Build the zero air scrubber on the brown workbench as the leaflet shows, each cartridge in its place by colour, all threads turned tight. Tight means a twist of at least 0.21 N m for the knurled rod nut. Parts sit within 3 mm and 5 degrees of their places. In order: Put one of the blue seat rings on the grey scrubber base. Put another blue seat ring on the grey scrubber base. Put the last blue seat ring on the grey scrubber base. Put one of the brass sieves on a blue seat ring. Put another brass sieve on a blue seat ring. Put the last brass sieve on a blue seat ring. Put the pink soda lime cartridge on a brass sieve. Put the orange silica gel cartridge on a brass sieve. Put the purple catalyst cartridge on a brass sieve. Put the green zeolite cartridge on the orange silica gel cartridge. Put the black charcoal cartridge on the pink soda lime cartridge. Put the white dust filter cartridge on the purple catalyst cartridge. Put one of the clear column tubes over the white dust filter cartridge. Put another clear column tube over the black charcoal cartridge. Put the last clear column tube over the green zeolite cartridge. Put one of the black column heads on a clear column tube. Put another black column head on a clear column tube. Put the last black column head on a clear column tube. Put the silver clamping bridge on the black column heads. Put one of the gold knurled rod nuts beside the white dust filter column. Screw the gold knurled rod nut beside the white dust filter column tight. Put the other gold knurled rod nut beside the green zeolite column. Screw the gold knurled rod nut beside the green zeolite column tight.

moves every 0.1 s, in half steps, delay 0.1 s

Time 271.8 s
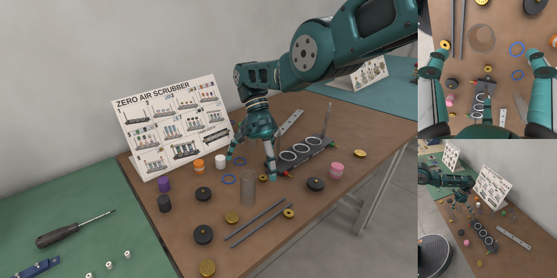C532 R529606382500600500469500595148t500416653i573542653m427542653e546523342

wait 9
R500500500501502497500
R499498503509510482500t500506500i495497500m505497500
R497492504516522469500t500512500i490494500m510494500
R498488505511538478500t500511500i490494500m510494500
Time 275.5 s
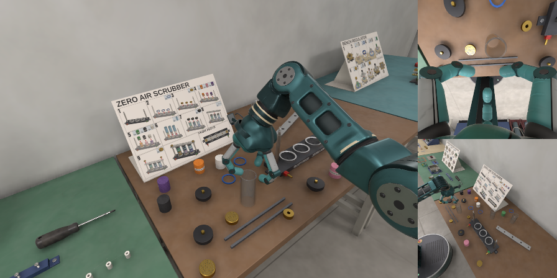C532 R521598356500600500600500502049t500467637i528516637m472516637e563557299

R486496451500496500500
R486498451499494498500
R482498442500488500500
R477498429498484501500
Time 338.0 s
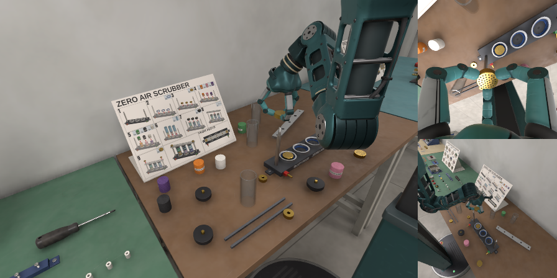C532 R555588413499600499588501452032t500476636i521512636m479512636e563560346

R610554552501548497500i489492492m511492492
R586570541503536496500i489492492m511492492
R562588529503524496500i489492493m511492493
R535604516501512497500i489492493m511492493
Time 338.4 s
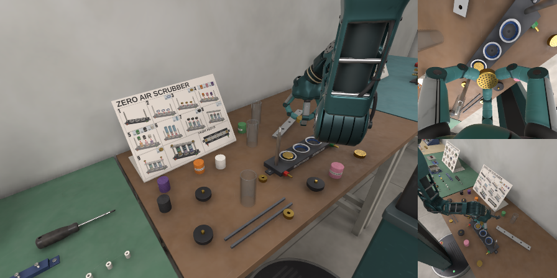C532 R577604423499600499567500426032t500476636i521512636m479512636e563560351

R512610505i489492493m511492493
R501590502i489492493m511492493
R500562500i489492493m511492493
R500532500i489492493m511492493
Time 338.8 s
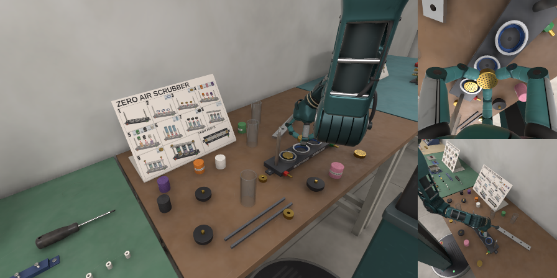C532 R579622424499600499566500424032t500476636i521512636m479512636e563560351

Ri489492493m511492493
Rt500506497i491493494m509493494
Rt500505497i493494495m507494495
Ri493494495m507494495
Ri493494495m507494495
Ri493494495m507494495
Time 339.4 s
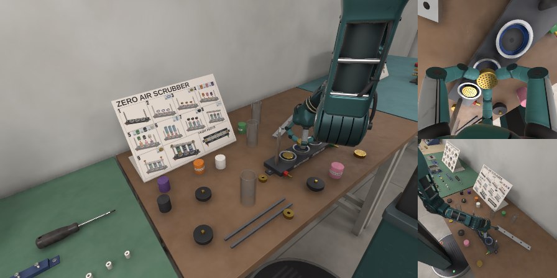C532 R579624424500600500566500425032t500476636i521512636m479512636e563560351

Ri493494495m507494495
Ri493493495m507494495
Ri493493495m507494495
R500502500i493493495m507494495
R500510500i493493495m507494495
R501518502i493493495m507494495
R501518502i493493495m507494495
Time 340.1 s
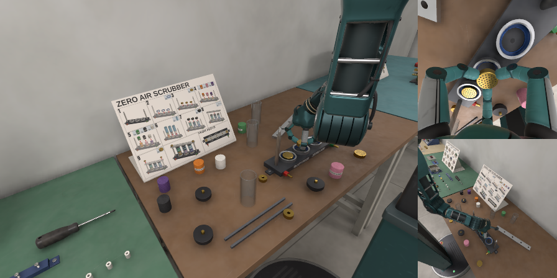C532 R579626424500600500566500425032t500476636i521512636m479512636e563560351

R500514500i493493495m507494495
R498508501i493493495m507494495
Ri493493495m507493495
R500500500i493493495m507493495
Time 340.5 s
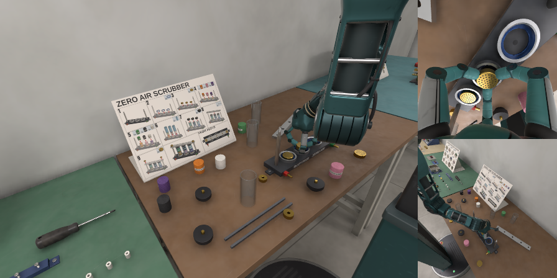C532 R579628424500600500566500425032t500476636i521512636m479512636e563560351

Ri493493495m507493495
Rt500504498i495495497m505495497
Rt500501499i498498499m502498499
Rt500499500i501500500m499500500
Rt500498500m499501500
Rt500498500i502501500m498501500
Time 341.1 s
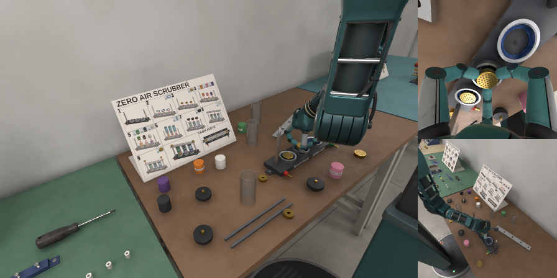C532 R579628424500600500566500425034t500474636i522513637m478513636e563560351

Rt500498500m498501500
Rt500495500i505503500m496503500
hold
Rt500497501
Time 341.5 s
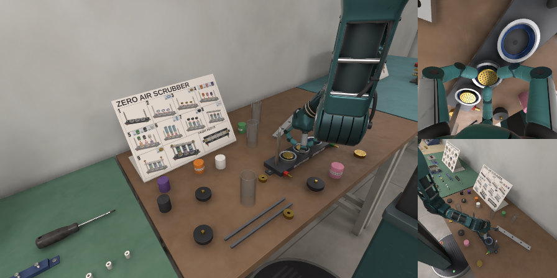C532 R579628424500600500566500425042t500470636i525514636m475514636e563560351

hold
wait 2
R500488500t500499500i501501500m499501500
R502476499500502500500
R506474495500504500500
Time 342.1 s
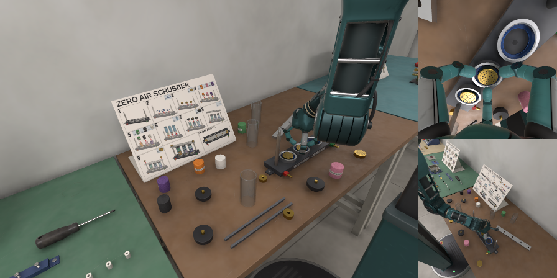C532 R579627424500600500566500424047t500468637i528516636m473516636e563560351

R514476488500508500500
R533474472500518500500
R549470459500526500500
R548472462500524500500
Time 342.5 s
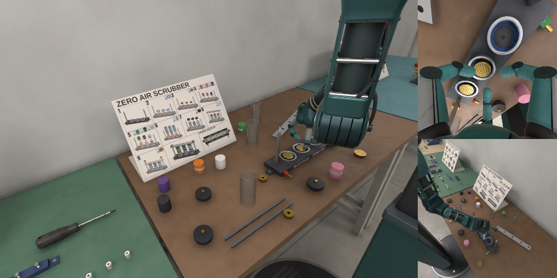C532 R583622421500600500560500420048t500468637i528516637m472516636e562560348

R538480469499520498500
R535484475499518498500
R539486475497522499500
R561490473497530499500
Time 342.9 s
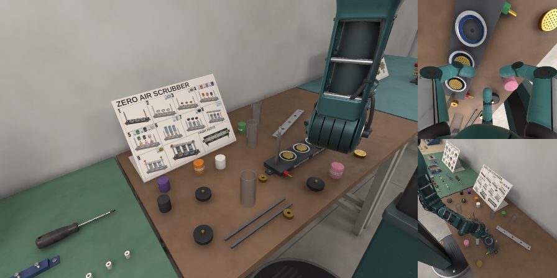C532 R592616413500600501546501411048t500468637i528516637m472516636e559560346

R583496478500536500500
R597516493500536500500
R603536512499532498500
R600548528499524498500
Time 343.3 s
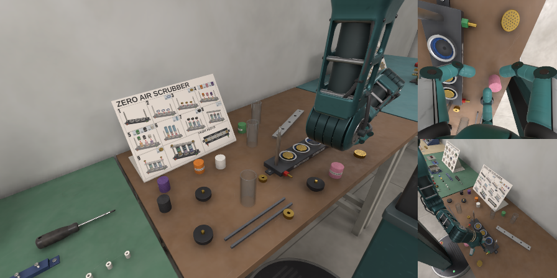C532 R608617409499600500522501402048t500468637i528516637m472516636e562560350

R589550533499518498500
R566540527499512498500
R540524517501508497500
R520510508
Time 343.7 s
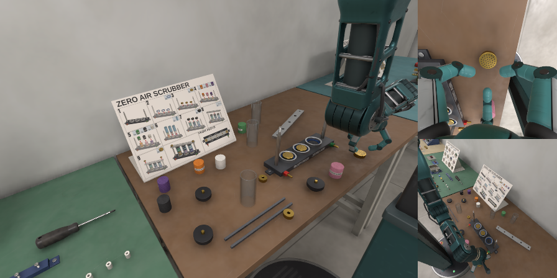C532 R627627415499600499507499400048t500468637i528516637m472516636e575559360

hold
R498500501
hold
hold
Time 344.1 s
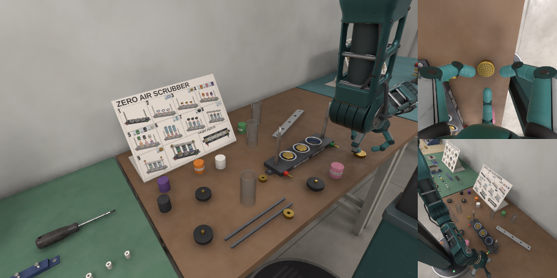C532 R630628416500600500505500400048t500468637i528516637m472516636e577559361

hold
hold
R501516502
R503532505
